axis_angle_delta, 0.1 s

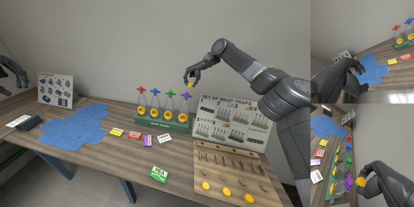R 664 -206 360, 0 1 -100, 71 71 0, 25, tips 15 27 124, 24 66 125, 6 67 125, -10 42 58, -22 41 53. L 381 434 485, 0 0 -100, -100 -9 0, 32, tips 15 -23 124, 24 -70 125, 6 -71 125, -10 -40 66, -22 -39 60. Base. Head 0 36. Camera 83 -1 645, 81 0 -59, 0 -100 0

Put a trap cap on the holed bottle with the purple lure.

right position: 0.0 0.5 0.1; rotation: -0.80 -0.34 0.49 0.2; gripper: 1.0; thumb: 0.1 0.6 -0.2; index: 0.0 -0.2 0.0; middle: 0.0 -0.4 -0.1; ring: 0.0 0.0 -0.1; little: 0.0 0.0 0.0
left position: 0.0 0.5 -0.2; rotation: -0.88 0.19 0.43 0.3; gripper: 3.3; thumb: 0.0 0.0 0.0; index: 0.0 0.0 0.0; middle: 0.0 -0.1 0.1; ring: 0.0 0.0 -0.1; little: 0.0 0.0 0.0
head: 0.1 0.1
